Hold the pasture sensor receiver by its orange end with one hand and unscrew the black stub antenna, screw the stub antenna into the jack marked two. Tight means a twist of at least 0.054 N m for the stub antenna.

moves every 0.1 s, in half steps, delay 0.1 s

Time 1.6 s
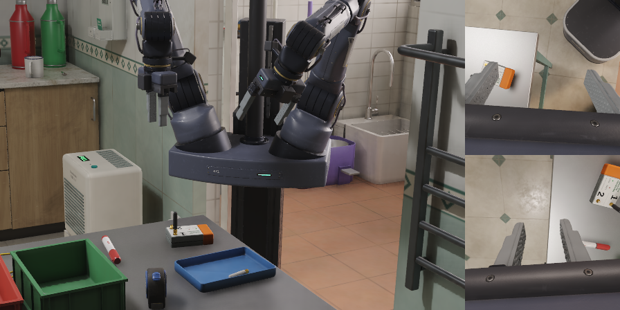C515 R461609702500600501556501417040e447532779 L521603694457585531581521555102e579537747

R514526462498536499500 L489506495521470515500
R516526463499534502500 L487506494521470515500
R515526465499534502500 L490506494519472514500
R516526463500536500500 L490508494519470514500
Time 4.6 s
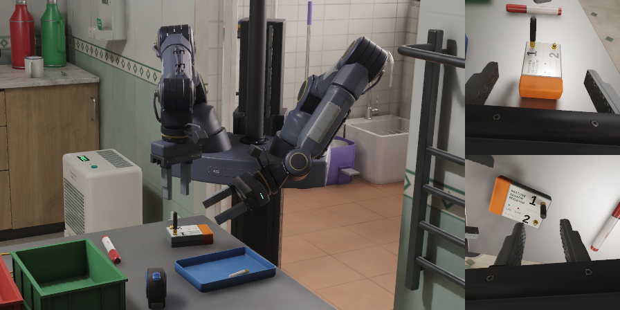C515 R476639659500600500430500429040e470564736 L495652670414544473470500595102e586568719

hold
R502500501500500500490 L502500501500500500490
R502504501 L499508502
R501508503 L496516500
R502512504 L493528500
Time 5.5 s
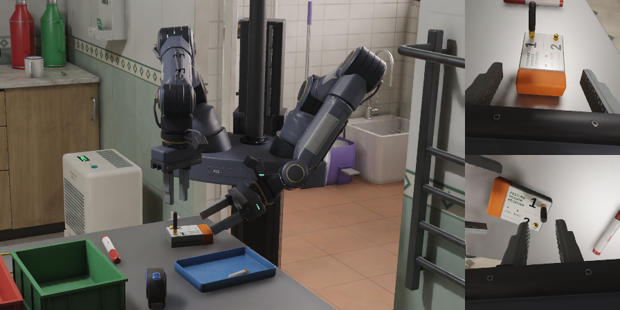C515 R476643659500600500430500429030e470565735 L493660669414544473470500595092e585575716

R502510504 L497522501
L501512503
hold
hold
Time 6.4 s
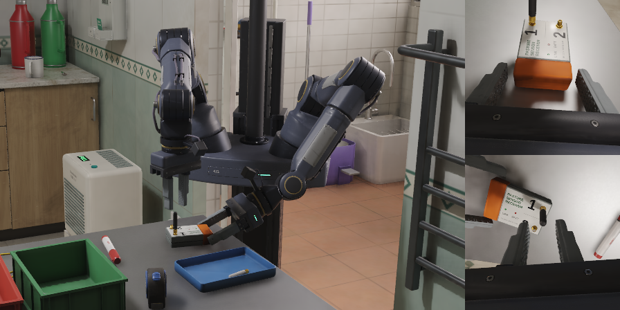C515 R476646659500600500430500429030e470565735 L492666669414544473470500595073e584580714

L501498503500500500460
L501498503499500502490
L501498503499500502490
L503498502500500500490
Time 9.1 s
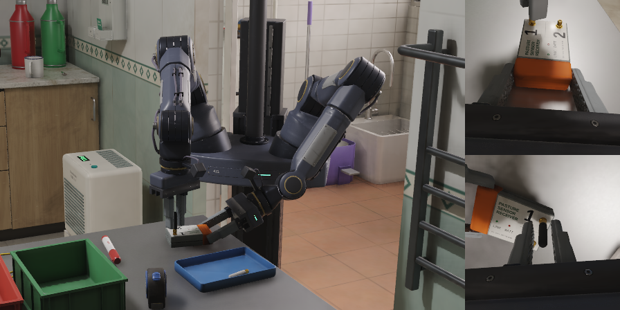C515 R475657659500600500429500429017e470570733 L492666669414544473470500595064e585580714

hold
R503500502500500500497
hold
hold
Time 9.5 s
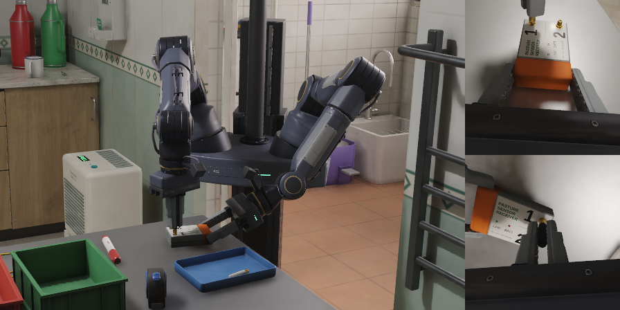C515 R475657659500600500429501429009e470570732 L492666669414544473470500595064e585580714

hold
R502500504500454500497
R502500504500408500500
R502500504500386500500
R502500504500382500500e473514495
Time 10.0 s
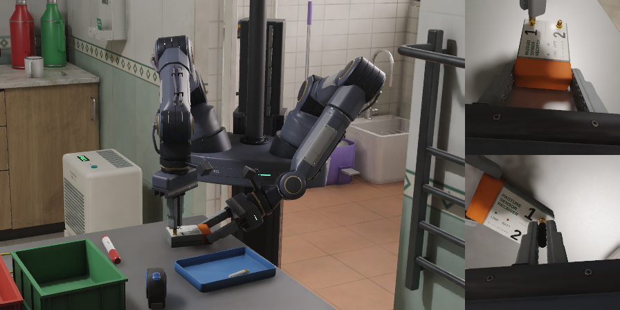C515 R475657659500600500454500411008e469570732 L492666669414544473470500595064e585580714

R502500504500384500500
R501500503500384500500
R501500503500384500500
R501500503500382500500
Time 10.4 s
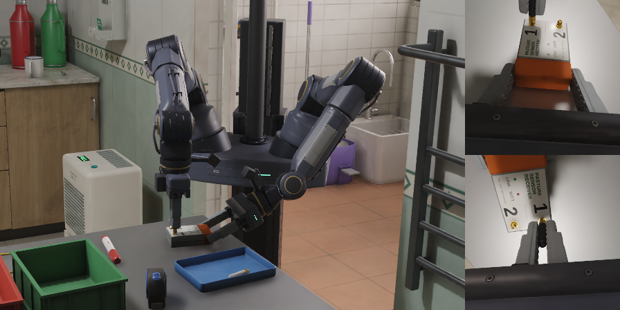C515 R475657659500600500535500406008e464571732 L492666669414544473470500595064e585580714

R502500501500382500500
R502500501500384500500
R502500501500382500500
R502500501500382500500
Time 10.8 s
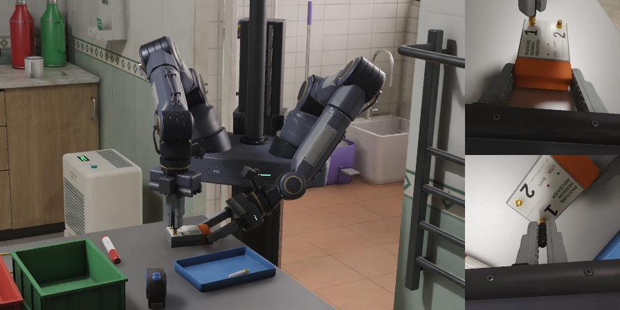C515 R475657659500600500593500463008e460572732 L492666669414544473470500595064e585580714

R502500504500386500500
R502500504500384500500
R502500504500382500500e482520496
R503500502500384500500
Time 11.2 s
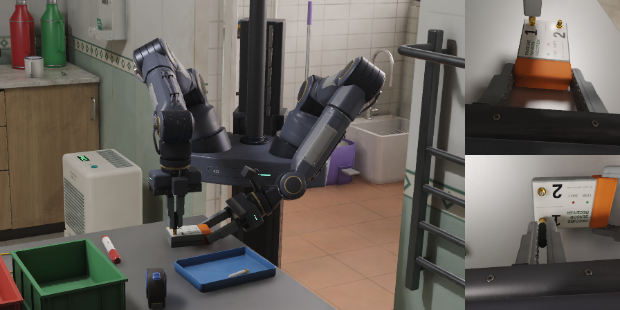C515 R475657659500600500589500545008e457574732 L492666669414544473470500595064e585580714

R503500502500382500500
R503500502500384500500
R503500502500384500500
R503500502500384500500
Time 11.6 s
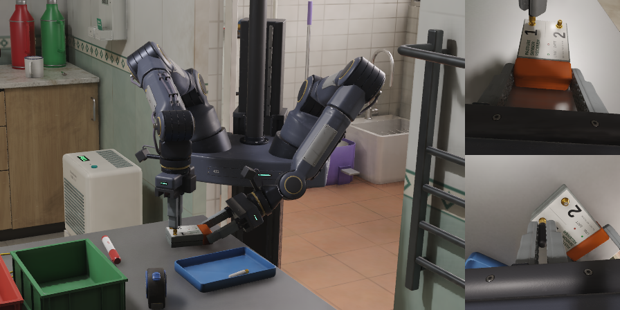C515 R475657659500600500526500597008e453576732 L492666669414544473470500595064e585580714

R502500504500384500500
R502500504500384500500
R502500504500382500500e485526493
R503500502500388500510
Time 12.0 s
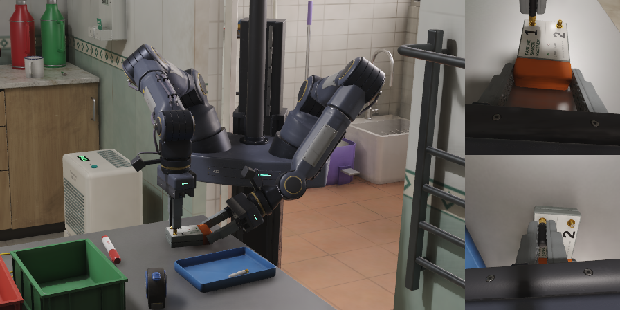C515 R475657659500600500438500578008e450579731 L492666669414544473470500595064e585580714

R502500501501416498500
R502500501500448500500
R501500503500474500500
R502500504
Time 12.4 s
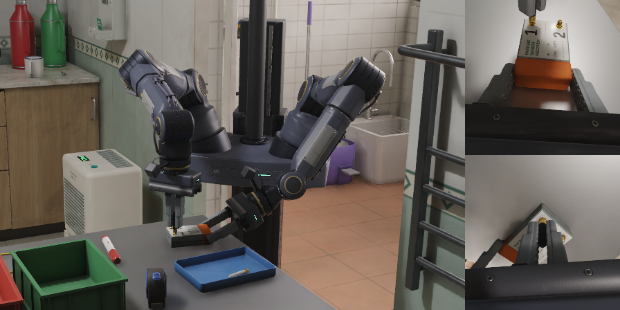C515 R475657659500600500406500535017e449581731 L492666669414544473470500595064e585580714

hold
hold
hold
hold
R502498501500546500500
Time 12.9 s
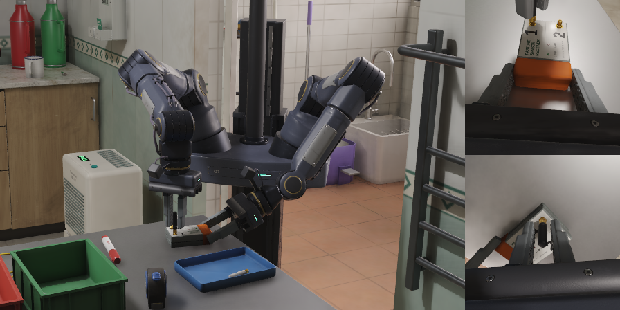C515 R475657659500600500406500534018e449581731 L492666669414544473470500595064e585580714

R502498501500592500500
R502498501499616502500
R502498504499614502500
R503498502500618500500
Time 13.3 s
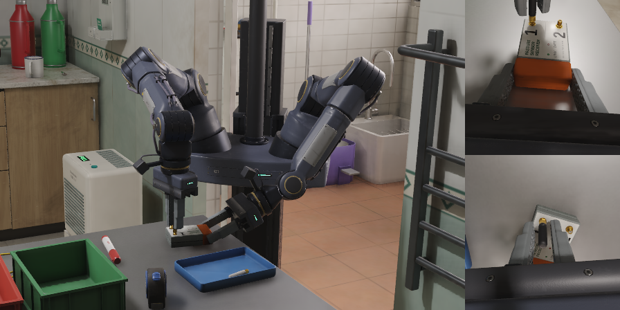C515 R475657659500600500443500582018e450579731 L492666669414544473470500595064e585580714

R501500503500618500500
R502500501500618500500
R502498504500616500500
R501498503500616500500e511500497
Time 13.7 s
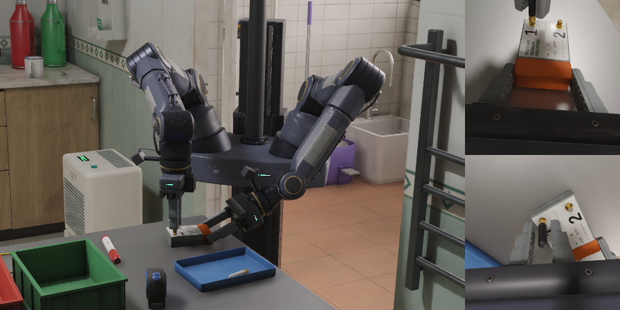C515 R475657659500600500524500597018e453577732 L492666669414544473470500595064e585580714

R502498504500618500500
R502500501500616500500
R503498502499614502500
R503498502500616500500
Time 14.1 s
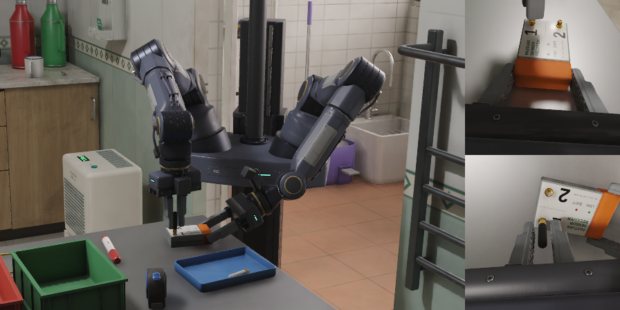C515 R475657659500600500588500548018e456574732 L492666669414544473470500595064e585580714

R502498504500618500500
R501500503500616500500
R503498502500616500500
R502498501500616500500e514506497
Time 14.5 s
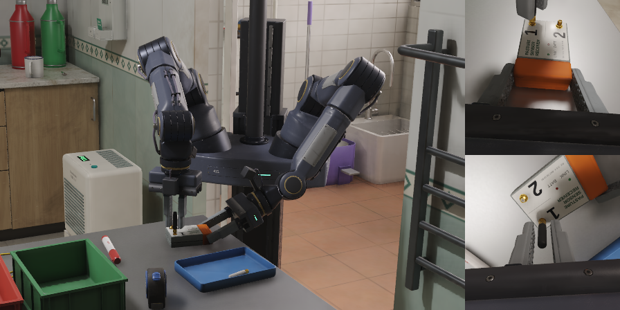C515 R475657659500600500590500457018e461572732 L492666669414544473470500595064e585580714

R501498503500616500500
R501500503500616500500
R502498504500618500500
R503500502500616500500
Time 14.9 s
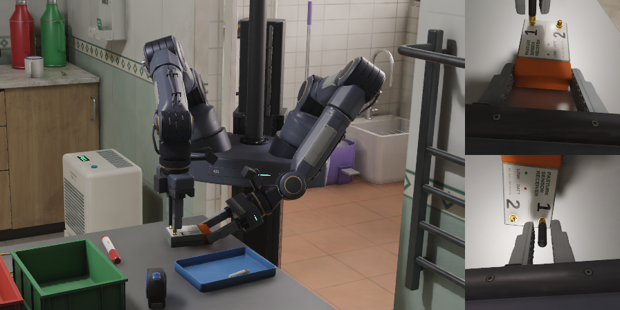C515 R475657659500600500538500408018e463571732 L492666669414544473470500595064e585580714

R501500503500616500500
R503498502500616500500
R502498504500612500493
R503498502499584502500
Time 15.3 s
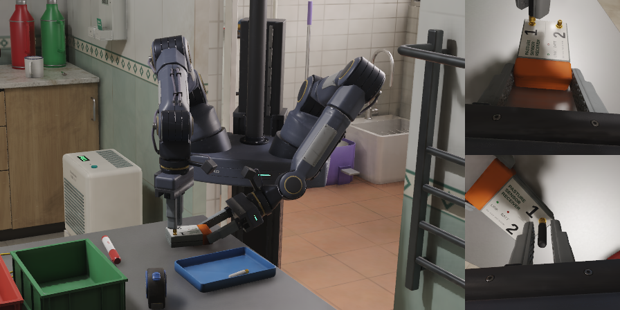C515 R475657659501600500448501414018e469570732 L492666669414544473470500595064e585580714

R501500503499552502500
R503498502500526500500
R501498503500508500496
hold
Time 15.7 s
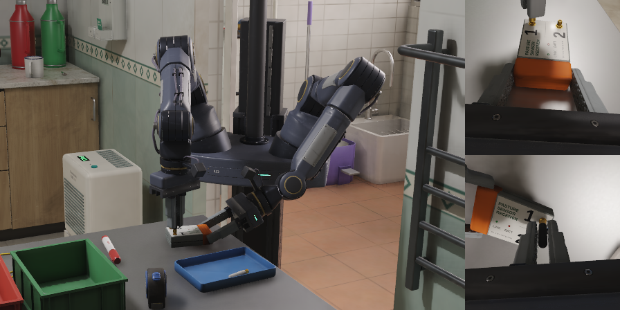C515 R475657659500600500429500429009e470570733 L492666669414544473470500595064e585580714

hold
R503498502500500500497
hold
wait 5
R502498504500454500500
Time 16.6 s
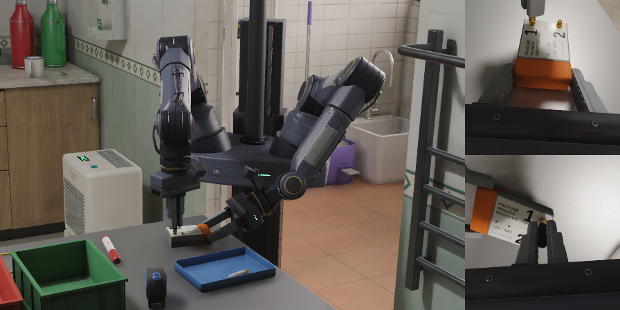C515 R475657659500600500429500429009e470570733 L492666669414544473470500595064e585580714

R502498504500406500500
R502498504500386500500e473512495
R502498504500382500500
R502498504500382500500
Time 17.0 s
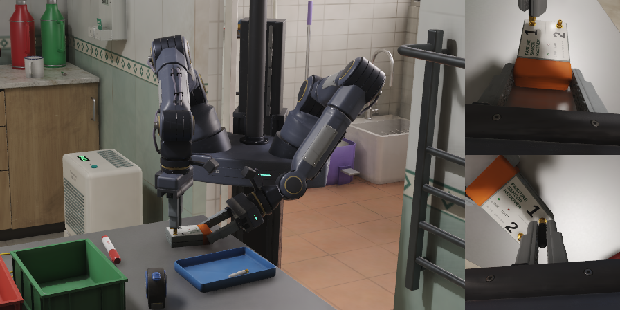C515 R475657659500600500484500401009e467570732 L492666669414544473470500595064e585580714

R503498502500382500500
R503498502500386500500
R503500502500386500500
R502500504502384501500
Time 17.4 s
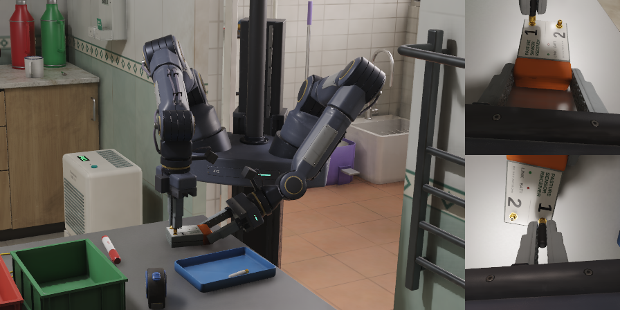C515 R475657659500600500571500430009e462571732 L492666669414544473470500595064e585580714

R502498504502384501500
R502498504500382500500
R503498502500384500500
R503500502500384500500
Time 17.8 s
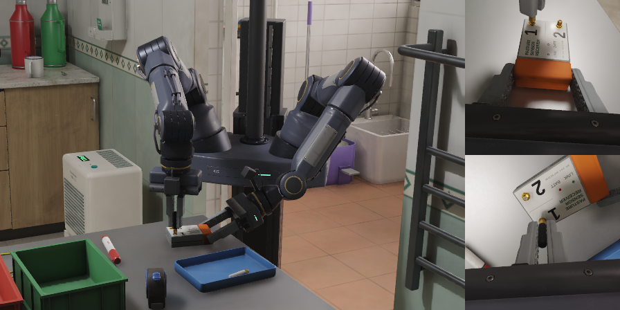C515 R475657659500600499600500494009e459572732 L492666669414544473470500595064e585580714

R503500502500382500500
R502500504500384500500e481522493
R502498504500382500500
R502498504500384500500
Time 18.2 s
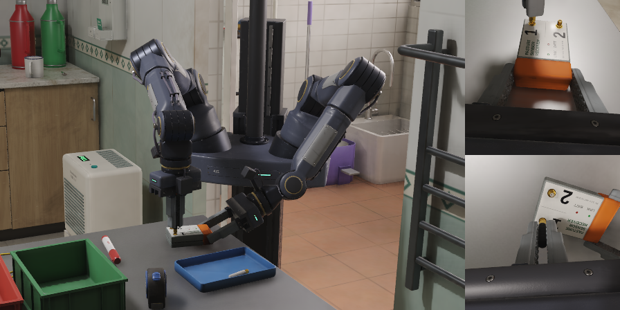C515 R475657659500600500571500571009e455574732 L492666669414544473470500595064e585580714

R503500502500384500500
R503500502500384500500
R503500502500384500500
R503500502500386500500
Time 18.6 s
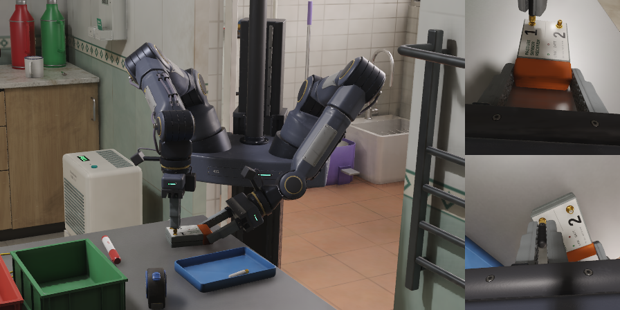C515 R475657659500600500496500600009e452577732 L492666669414544473470500595064e585580714

R503500502500382500500
R502500504500382500500e487524494
R502500504500390500509
R502500504500418500500
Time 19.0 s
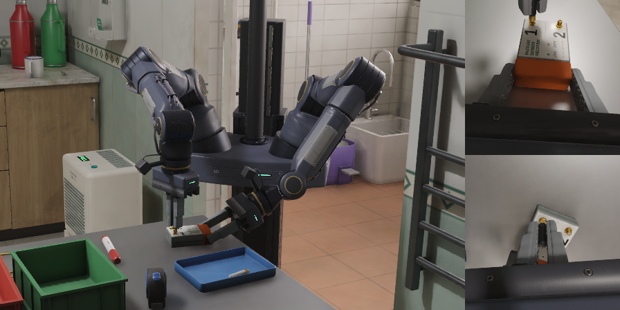C515 R475657659500600500423500564009e450579731 L492666669414544473470500595064e585580714

R503500502500446500500
R503500502500474500500
hold
R501498503
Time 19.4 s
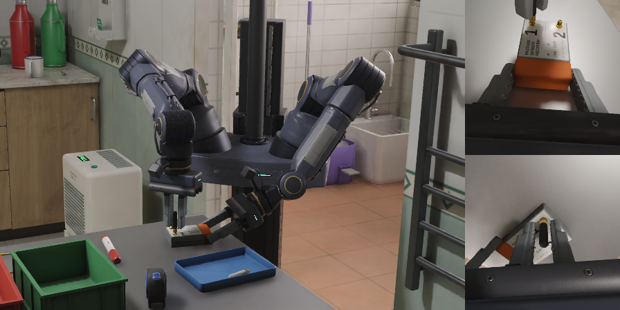C515 R476657659500600500406500534018e449581731 L492666669414544473470500595064e585580714

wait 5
R501500503
hold
hold
hold
R502498501500546500500
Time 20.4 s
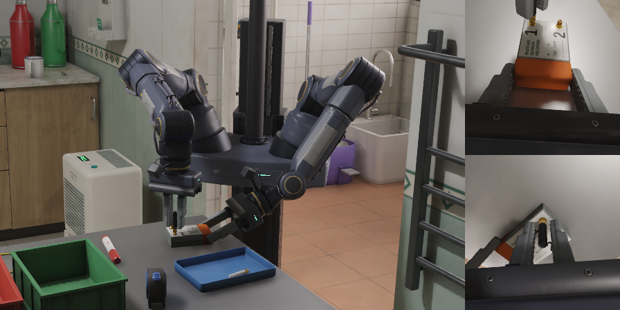C515 R475657659500600500406500534018e449581731 L492666669414544473470500595064e585580714

R502498501500592500500
R502498501500614500500
R502498504500616500500
R502498504500616500500
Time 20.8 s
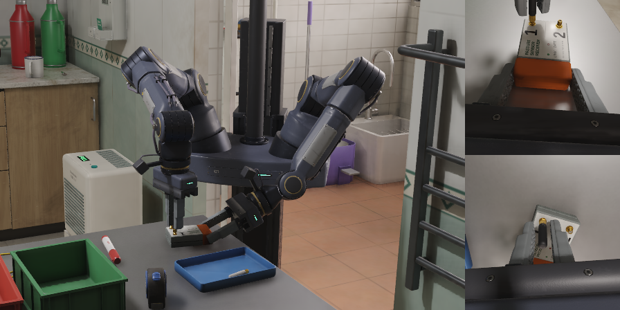C515 R475657659500600500444500583018e450579731 L492666669414544473470500595064e585580714

R502498504500618500500e511498497
R503498502500616500500
R502498501500618500500
R502498501499618502500
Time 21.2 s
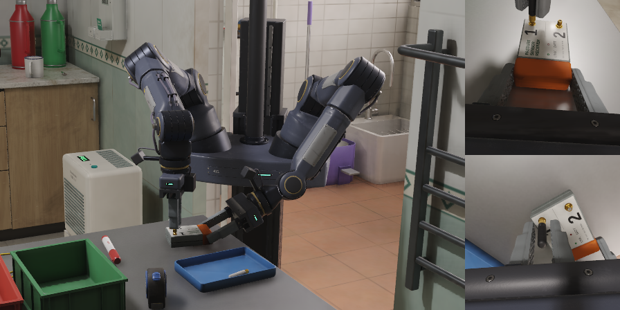C515 R475657659501600500524500597018e452577732 L492666669414544473470500595064e585580714

R501498503500616500500
R502498504500618500500
R501498503500614500500
R503498502500618500500e515504495
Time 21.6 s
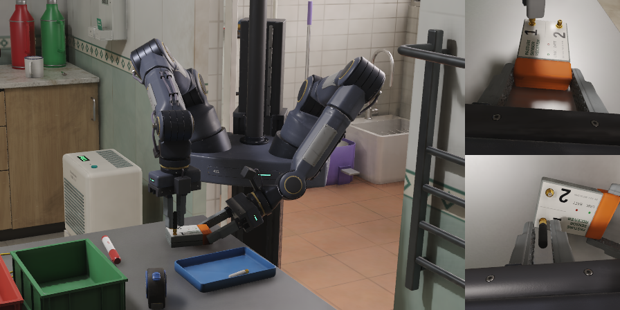C515 R475657659500600500588500547018e456574732 L492666669414544473470500595064e585580714

R503498502500616500500
R502500504500616500500
R501498503500614500500
R501498503500616500500
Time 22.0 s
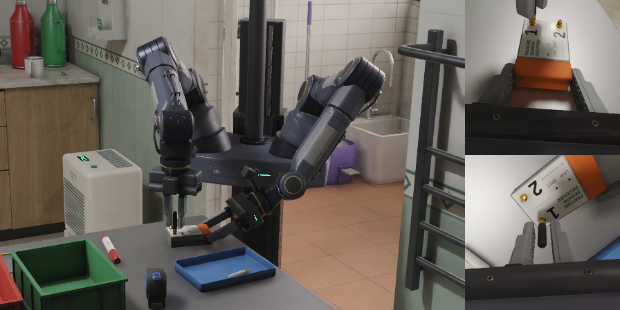C515 R475657659500600500594500466018e459572732 L492666669414544473470500595064e585580714

R502498501500616500500
R503500502500616500500
R502500504500614500500
R502498504500618500500
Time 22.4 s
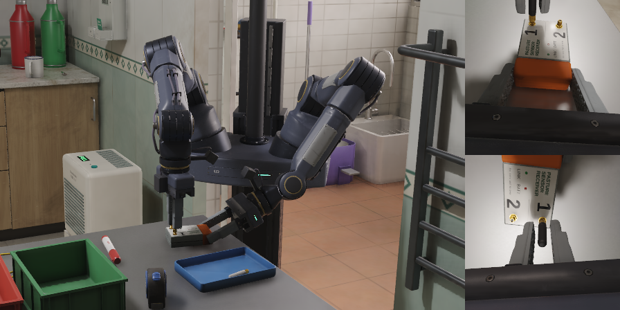C515 R475657659500600500538500407018e463571732 L492666669414544473470500595064e585580714

R501498503500614500500
R503498502500614500500
R503500502500610500493e512508496
R503498502499584502500
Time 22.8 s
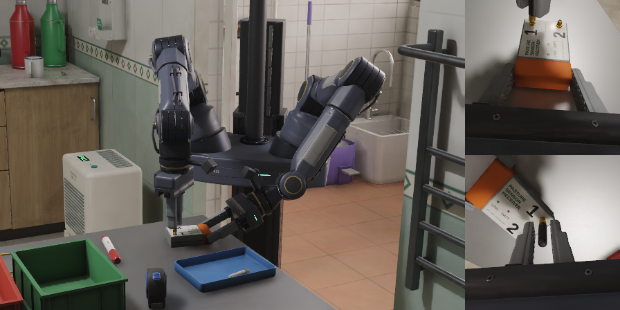C515 R475657659500600500457501410018e468570733 L492666669414544473470500595064e585580714

R501498503500552500500
R502498504500524500500
R501500503500508500496
hold
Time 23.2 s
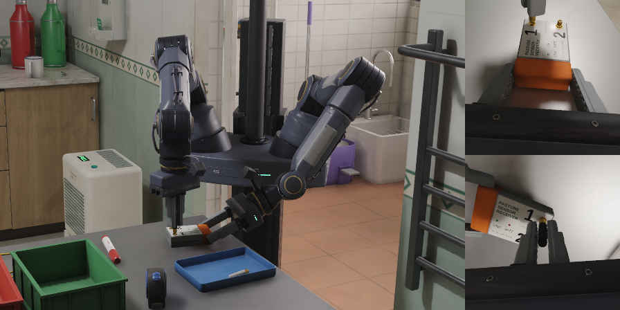C515 R475657659500600500429500429009e469570733 L492666669414544473470500595064e585580714

hold
hold
R503498502500500500497
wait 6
R503498502500454500500
R503498502500408500500
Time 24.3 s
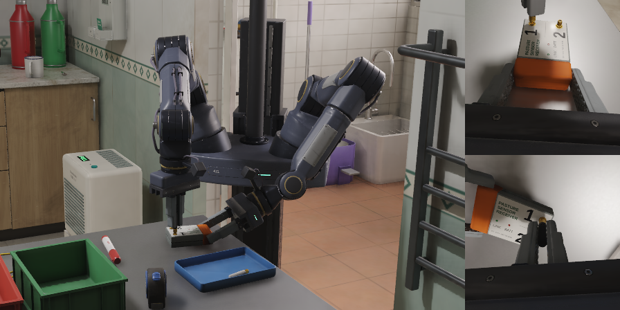C515 R475657659500600500430500429009e469570733 L492666669414544473470500595064e585580714

R502498504500384500500
R502498504500382500500
R502498504500386500500
R503500502500386500500
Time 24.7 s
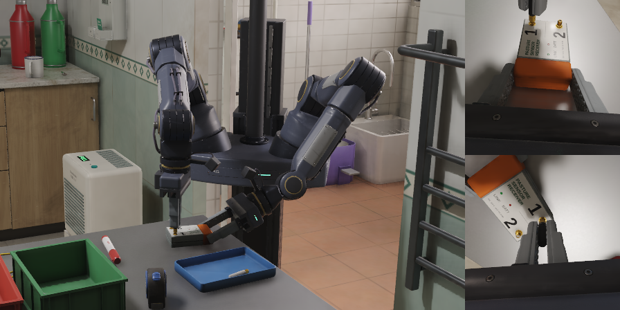C515 R475657659500600500496500400009e466570732 L492666669414544473470500595064e585580714

R503500502500384500500
R503500502500384500500
R503500502500386500500
R503500502500384500500
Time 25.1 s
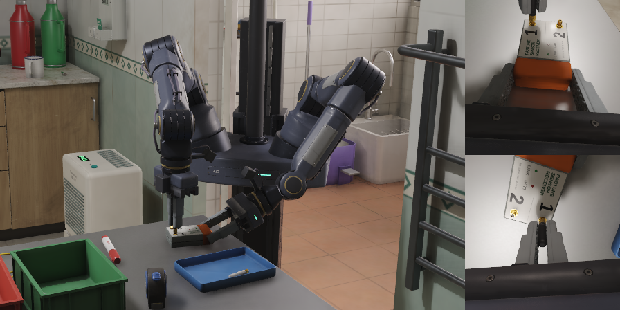C515 R475657659500600500571500429009e462571732 L492666669415544473470500595064e585580714

R503500502500382500500
R503500502500384500500e478522493
R503500502500384500500
R502500504500384500500
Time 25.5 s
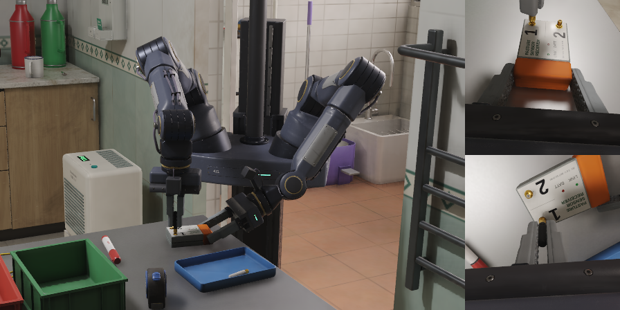C515 R475657659500600500600500505009e458573732 L492666669415544473470500595064e585580714

R502500504500384500500
R502500504500384500500
R503500502500382500500
R503500502500382500500
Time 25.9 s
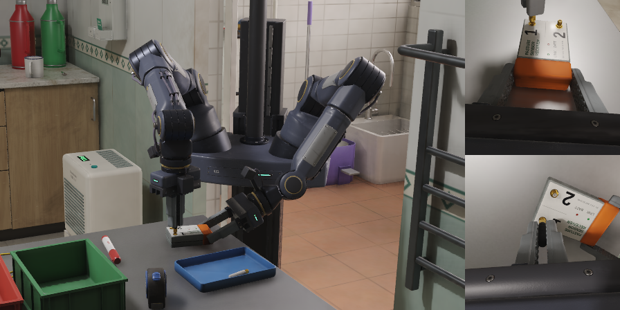C515 R475657659500600500555500583009e454576732 L492666669414544473470500595064e585580714

R503500502500382500500
R503500502500384500500
R502500504500384500500
R502500504500382500500e484524495
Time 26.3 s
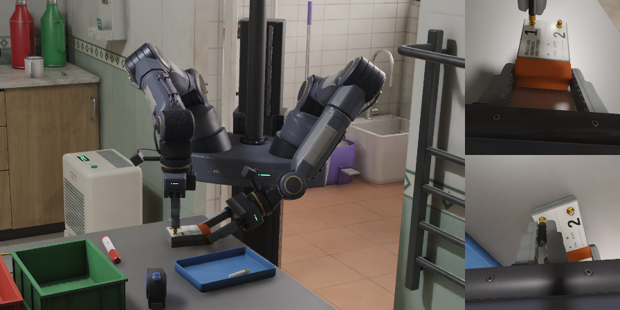C515 R476657659500600500475500597009e451578731 L492666669415544473470500595064e585580714

R502500504500382500500
R502500504500390500509
R503500502500418500500
R503500502500446500500
